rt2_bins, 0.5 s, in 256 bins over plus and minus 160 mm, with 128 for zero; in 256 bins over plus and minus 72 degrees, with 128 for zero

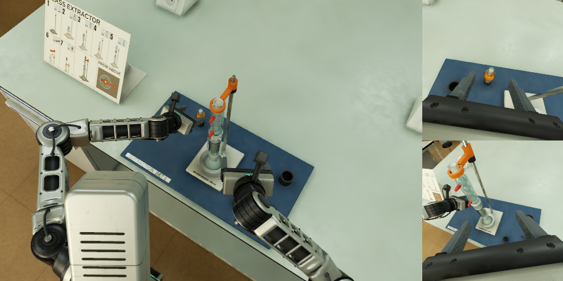R 454 -56 391, 69 39 -62, 49 -87 0, 90. L 631 226 156, 79 -6 -61, -8 -100 0, 67. Camera 81 -161 1193, 42 23 -88, 53 -85 3

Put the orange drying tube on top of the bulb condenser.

0 128 128 128 128 128 128 46 137 130 91 128 128 126 100
